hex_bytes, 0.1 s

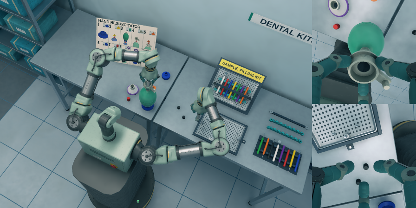R 307 1504 725, 0 100 0, -96 0 -27, 35, tips 0 -26 146, 22 13 146, -22 13 147. L 5 1394 867, -6 100 -4, 91 7 42, 42, tips 0 27 145, 26 -15 146, -25 -16 147. Base. Camera 1673, 3 89 46, 100 -4 0

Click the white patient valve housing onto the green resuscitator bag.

800800800800800800BFA80080080080080080080080080080280284B800800800CF0800800800800800800800800800800800800
